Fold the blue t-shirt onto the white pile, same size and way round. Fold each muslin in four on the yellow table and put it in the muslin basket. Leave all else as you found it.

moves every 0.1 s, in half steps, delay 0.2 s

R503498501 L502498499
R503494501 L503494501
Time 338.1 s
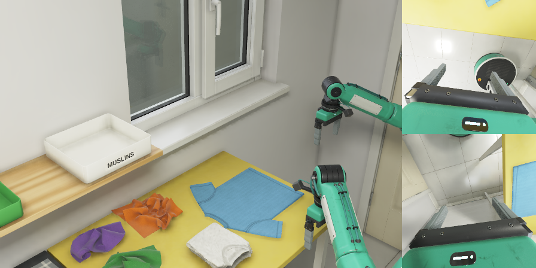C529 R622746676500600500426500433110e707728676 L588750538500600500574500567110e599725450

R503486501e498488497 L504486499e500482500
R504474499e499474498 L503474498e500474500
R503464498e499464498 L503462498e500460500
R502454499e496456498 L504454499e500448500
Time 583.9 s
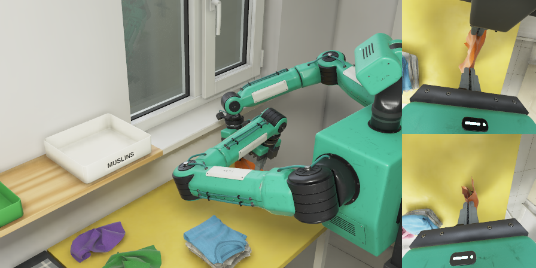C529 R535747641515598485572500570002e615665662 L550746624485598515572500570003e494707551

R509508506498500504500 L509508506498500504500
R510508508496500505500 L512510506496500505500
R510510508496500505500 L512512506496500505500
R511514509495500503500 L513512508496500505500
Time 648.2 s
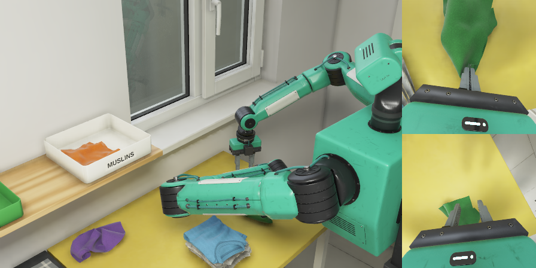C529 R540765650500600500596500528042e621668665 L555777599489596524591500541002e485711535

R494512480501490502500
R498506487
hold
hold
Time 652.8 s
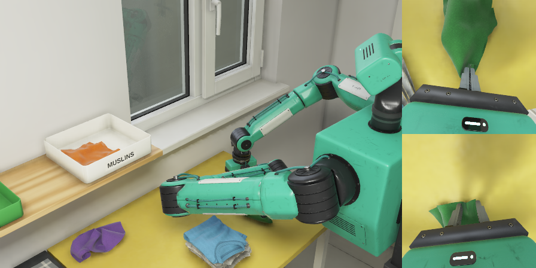C529 R537783645500600500591500541033e614679662 L555777599489596524591500541002e485711535

hold
R502502499500500500497
hold
R502502499500500500497
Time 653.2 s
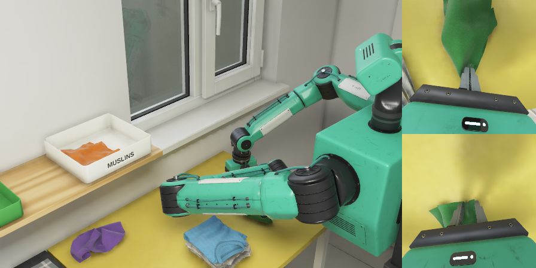C529 R537783645500600500591500541027e614679662 L555777599489596524591500541002e485711535

hold
R502502499500500500497
hold
R502502499500500500497
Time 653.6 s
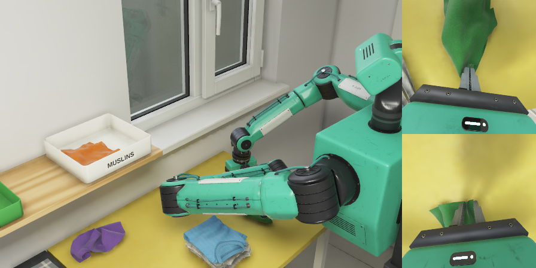C529 R537783645500600500591500541021e614679662 L555777599489596524591500541002e485711535

hold
R502502499500500500497
hold
R502502499500500500497
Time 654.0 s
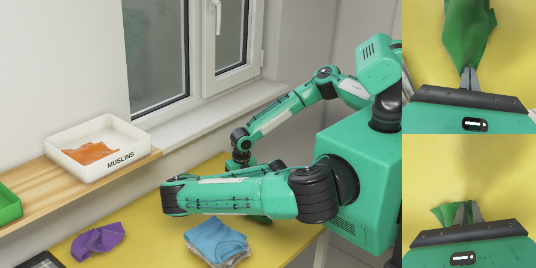C529 R537783645500600500591500541015e614679662 L555777599489596524591500541002e485711535

hold
R502502499500500500497
hold
R502502499500500500497
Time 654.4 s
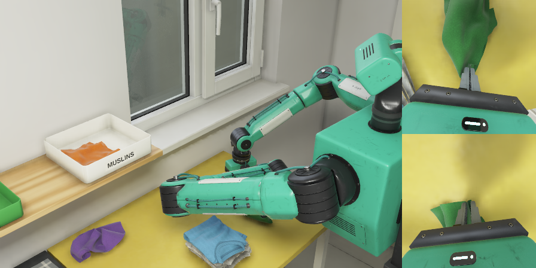C529 R536783645500600500591500541009e614679662 L555777599489596524591500541002e485711535

hold
hold
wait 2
R504502499500500500508
hold
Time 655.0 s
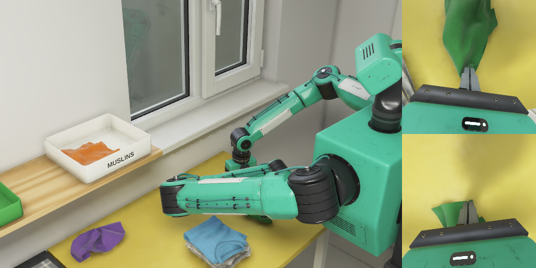C529 R536783645500600500591500541002e614679662 L555777599489596524591500541002e485711535

hold
R502502499
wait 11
R502502499500500500490
hold
hold
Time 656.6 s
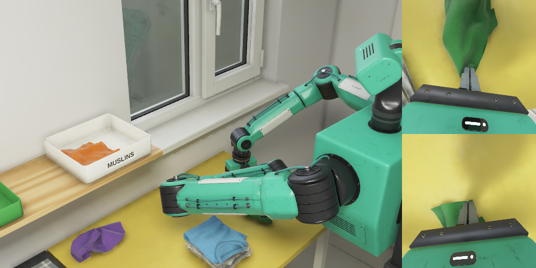C529 R537783645500600500591500541002e614679663 L555777599489596524591500541002e485711535

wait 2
R503494501500502500500 L499494498498508501500
R504484502500504500500 L497488499497514502500
R504476502500506500500 L496484498494516502500
R504474502500508500500 L496484498494518502500
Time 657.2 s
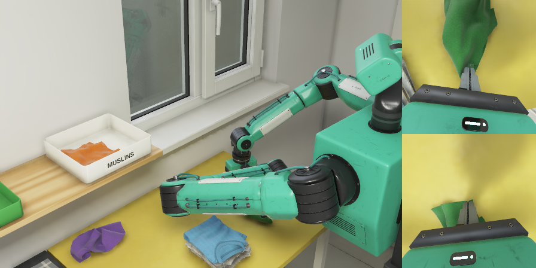C529 R537782645500600499591500541002e615679663 L555776599489596524592501539002e484710536

R504472502500508500500e501482502 L496482498494518502500
R504472502500508500500 L494482499493520500500
R503470505500508500500 L493480500491522501500
R503470505500508500500 L493480500491522501500
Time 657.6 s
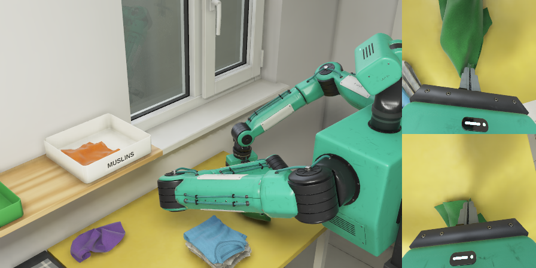C529 R537777646500600499593500536002e616675663 L554773599491597521596503527002e483706536

R503468505500510500500 L492476503492522503500
R505468504500510500500 L491476501492524503500
R505468504500510500500 L489474502491526501500
R505466507500510500500 L489474502491528501500e493466505
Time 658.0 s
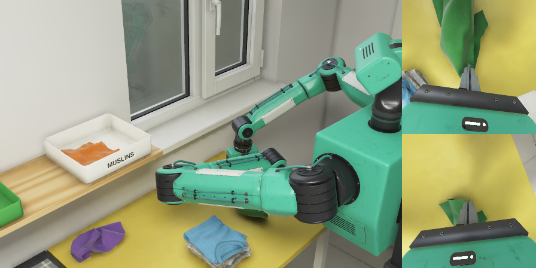C529 R538771647500600500596500529002e618671664 L552769599493598516599506510002e482700537

R504466509502512499500 L488472503494528502500e492462503
R506468508500512500500 L488472503496530501500e493472497
R506468508500512500500 L487470506494530499500e492472496
R505466511500512500500 L486470507496530501500e492472496
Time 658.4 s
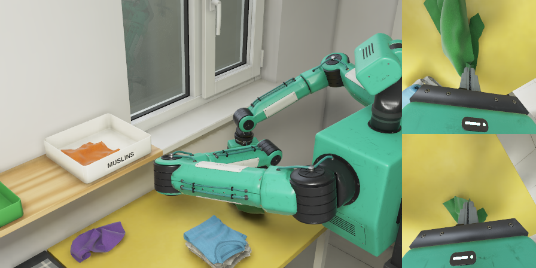C529 R539764649500600500598500522002e621667665 L549763600495599512599507489002e480693538

R505466514500514500500e504478499 L482470510496532501500
R505468514500514500500e504480499 L482468510494532502500
R505468514500514500500 L481466511494534502500
R506468515500514500500 L479466512496534501500
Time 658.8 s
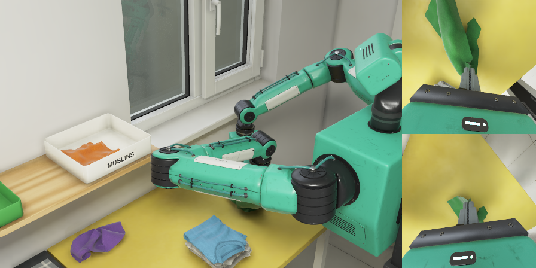C529 R540757652500600500599500512002e623663666 L546757602497600510594506465002e479686537

R506466515500514500500 L479466512494534499500
R505466514502514499500 L477466513493534500500
R505468514502516499500 L477466513494534502500
R505468514500516500500 L479466515496534501500
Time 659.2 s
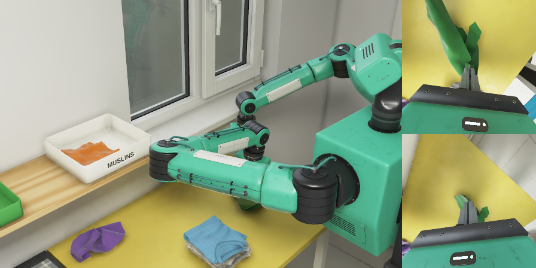C529 R540750655500600499600500502002e626659666 L541750605499600506581504442002e478681536

R506468513500514500500 L479466515496534501500
R506468513500514500500 L479466515496536501500
R506466513500516500500e506482498 L479468515496536501500
R505466511500518500500 L477468516498534501500
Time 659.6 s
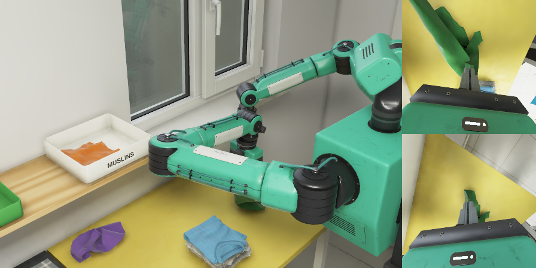C529 R541743659500600500599500490002e629656666 L536742608500600502564501423002e478676536

R507468510500518500500 L477466516500534500500
R507468510500518500500 L475466517500536500500
R507466510500516500500 L476468519500536500500
R507468510500516500500 L476470519501534502500
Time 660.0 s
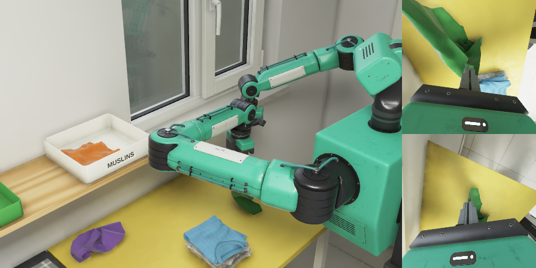C529 R542736662500600500597500477002e631652666 L531735612500600500540500408002e478672537

R505468511500518500500 L476470519501534502500e505484507
R504468509500518500500 L476470519500534500500e505486507
R506470508502518499500 L476470519500534500500e505488507
R506472508502516499500 L476472519500534500500
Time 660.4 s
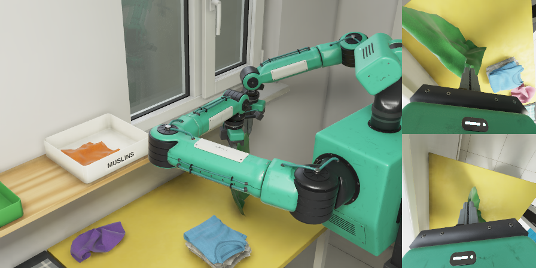C529 R544730664500600500594500465002e634649666 L526729617500600500515500401002e478669537

R505472507500516500500e499486496 L476472519500532500500
R505474507500516500500e499486496 L479474519500532500500
R505476507500516500500 L481476518501532502500
R505478504500516500500 L481478518501530502500
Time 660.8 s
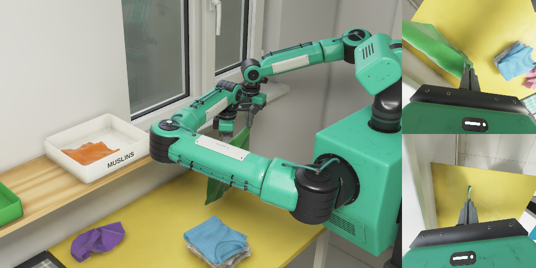C529 R544724666500600500588500453002e635646666 L520723621500600500489500401002e479667538

R505482504500514500500 L482482517500528500500
R503482505500512500500 L482482517500528500500
R502482503500512500500 L484482516500528500500
R502482503500514500500 L484484516500528500500
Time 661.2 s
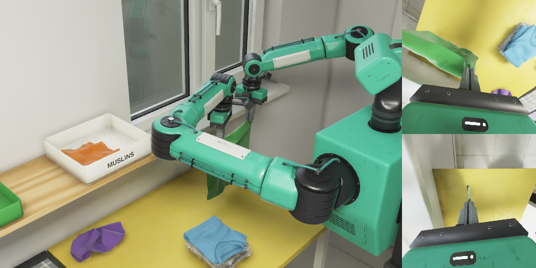C529 R545719668500600500582500443002e637643665 L516718626500600500466500406002e480665540

R502484503500514500500 L486486515501526502500
R501486502500512500500 L486486515501524502500
R503486501500510500500 L487486513500522500500
R503488501500510500500 L487486513500522500500
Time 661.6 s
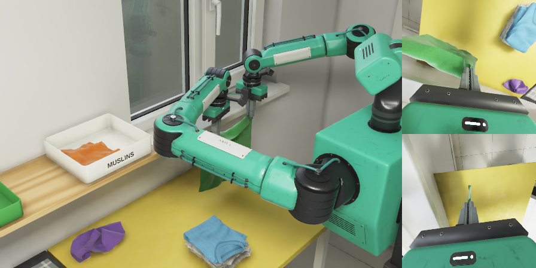C529 R546716669500600500576500435002e637642665 L512715630500600500447500415002e481665542

R503490501500510500500 L489488512500520500500e510492515
R503490501500510500500e494492495 L491490511500520500500
R503490501500508500500e494492495 L491490508500518500500
R500490500503506501500e493498497 L490492507500514500500
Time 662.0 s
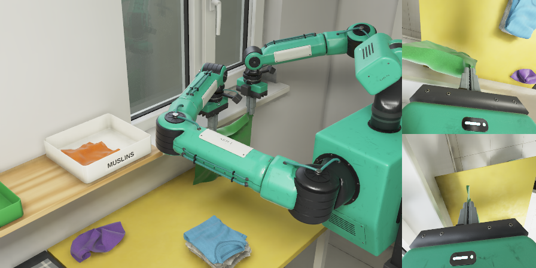C529 R546714670500600500571500429002e638641665 L509713633500600500434500425002e483663544

L495494503500508500500
R501498497500502500500
hold
hold
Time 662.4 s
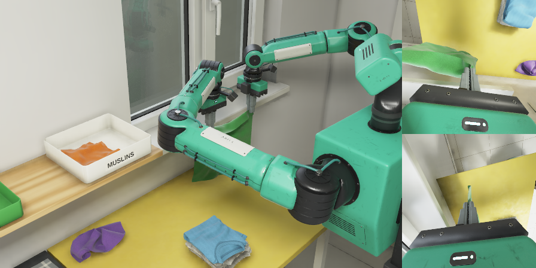C529 R546712671500600501568501426002e638639664 L508711635500600500426500432002e484663545

hold
hold
R502498496
hold
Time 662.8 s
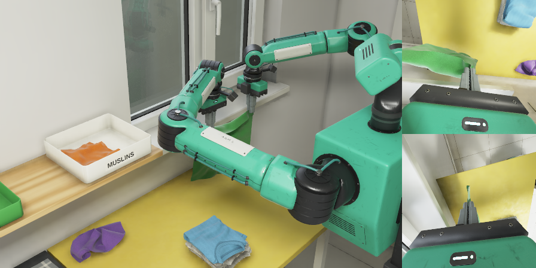C529 R546712671500600500567500426002e638639664 L508711635500600500426500432002e484663545

hold
R501498497
hold
hold
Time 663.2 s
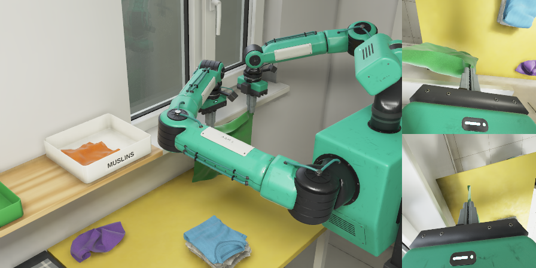C529 R546712670500600500567500426002e638639664 L508711635500600500426500432002e484663545

hold
hold
hold
R490498507 L490500507
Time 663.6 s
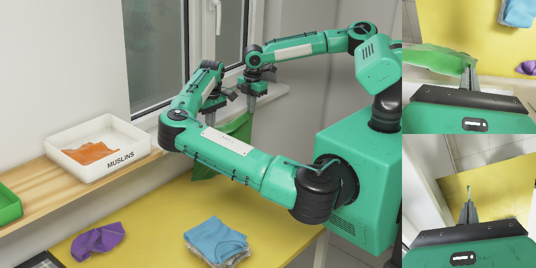C529 R546712670500600500567500426002e638639664 L508711635500600500426500432002e484663545

R480498516 L478500517
R474502523 L474502523
R476504521 L475504520
R479506519 L478504517501502502500
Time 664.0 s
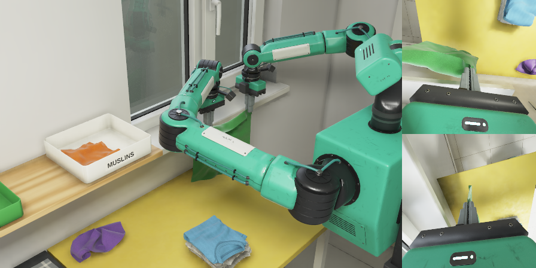C529 R544712672500600500567500426002e635640664 L505712638501600500426500432002e485663547

R480506516e469510494 L480504516
R485508513 L485508513
R490512510 L488512508
R495518503501500502500 L495518503503500501500
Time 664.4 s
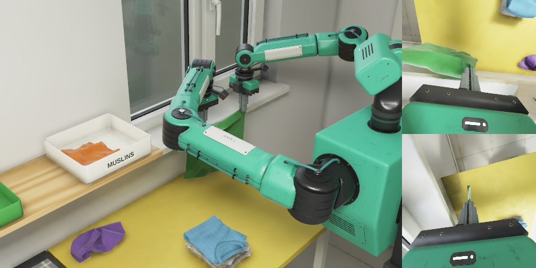C529 R539714677500600500567500426002e630643663 L500713642500600500426500433002e487664550

R499522498502500503500 L502524499504500502500
R504530495504500502500 L503532493
R507538493504500502500 L504538492502500503500
R509540492503500505500 L508540490504500502500e495514496
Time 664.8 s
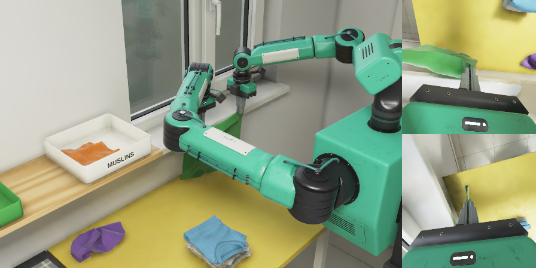C529 R537718679499600501567501426002e628645663 L499718644500600501426500433002e487667550

R509536489503500505500e503510505 L511536488504500502500e493514490
R513530484505500504500 L515530483505500504500
R516530481505500504500 L519532478
R521532478505500504500 L521532474504500502500
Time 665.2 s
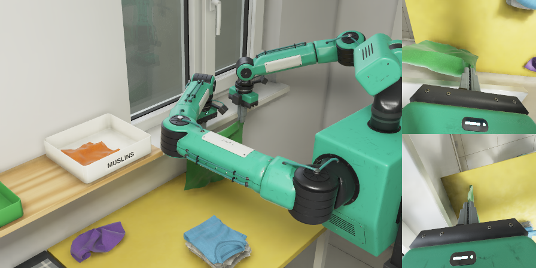C529 R538727677496600503567505426002e630648665 L500726642498600503426500433002e485670548

R523530477505500504500 L525532473504502502500
R523530474503502505500 L527530472503502505500
R525530473503502505500 L527530472503500505500
R525530473505500504500e509504503 L525532473504500502500
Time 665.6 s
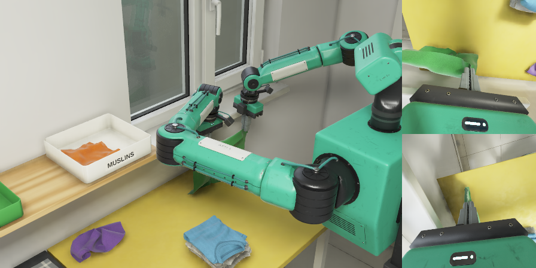C529 R542734673494600507567510427002e634648666 L504734637495600506426501433002e482674544

R525532476505500504500e506500501 L522532473503500501500e490512490
R522532475e508510504 L524532471504500502500
R523530474502500503500e514524510 L525530473
R525530473503500505500e518534512 L525530473502500503500
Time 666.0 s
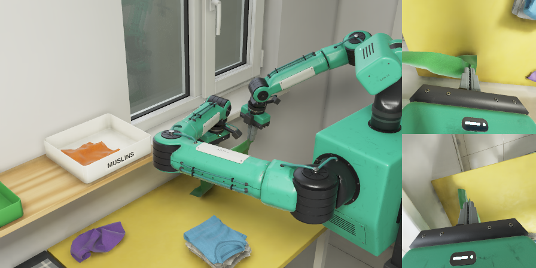C529 R548742668490599511566515427002e638648667 L509741632492599509426500433002e480676540

R526532475505500504500e517530510 L527532472502500503500
R526532475505500504500e509518506 L528532471504502502500
R525530473505500504500 L527530472504502502500
R526530470 L526530470502500503500
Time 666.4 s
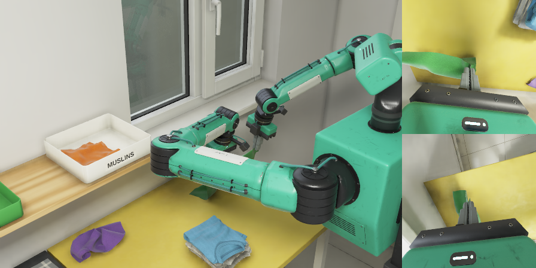C529 R553749662488598513566518427002e642654669 L515748626490599511426500433002e479679538

R527530472502500503500e509530506 L526530470502500503500
R525528473503500505500e518540509 L527528472504500502500
R527528472505500504500e518536509 L527528472504500502500
R527526472505500504500e508524504 L527526472504500502500
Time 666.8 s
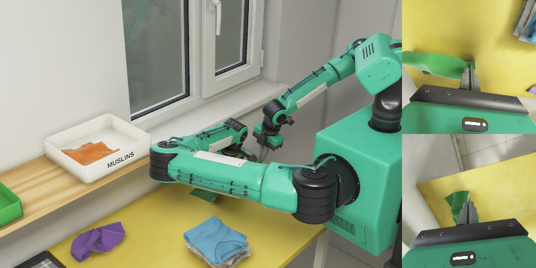C529 R558756657485598516566522428002e645657670 L521755620488598514426500433002e478683536

R527526472505500504500 L527526469502500503500
R527526472 L527526469502500503500
R527526472502500503500 L527526472504500502500
R525524473503500505500 L525524473504500502500
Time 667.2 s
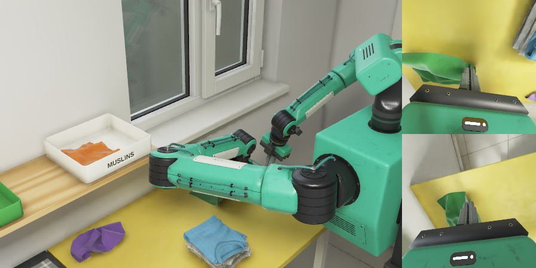C529 R564762651482596520565526429002e648663672 L526762614486598516426500433002e477686535

R524524471505500504500e511534505 L526524470502502503500
R527522472504500502500e518546505 L526522470502502503500
R525520473504500502500e517540503 L525520473504500502500e502514499
R525520473503500505500e508530502 L525520473504500502500
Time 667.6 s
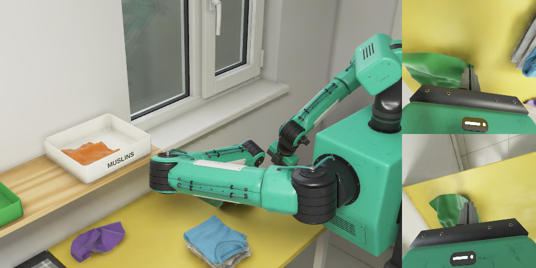C529 R569768645480595522564530429002e650668672 L532768608484597519426500433002e478690534

R523518474503500505500 L523518474502500503500
R523518474504500502500 L523516474502500503500
R525516476504500502500 L523516474
R522512475504500502500 L522514475504500502500
